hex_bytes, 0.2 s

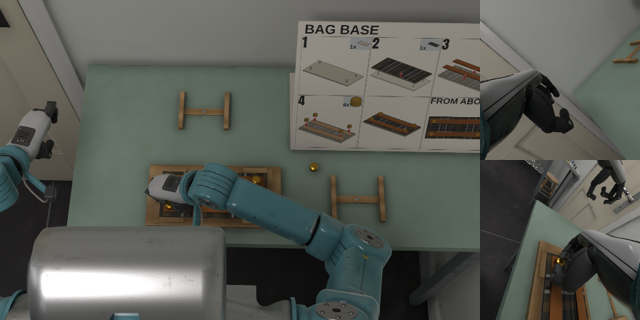R -151 1289 444, 0 100 0, -90 0 45, 5, tips 18 33 107, 18 61 108, 7 45 69. L -382 1192 567, 8 91 41, -18 42 -89, 19, tips 17 -23 106, 17 -70 108, 6 -43 74. Base. Camera 1310, -1 92 39, 100 1 0

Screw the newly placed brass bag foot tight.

800800800800800800F1C7F878A8237F387F824800800800800800800800800800CDE800800800800800800800800800800800800
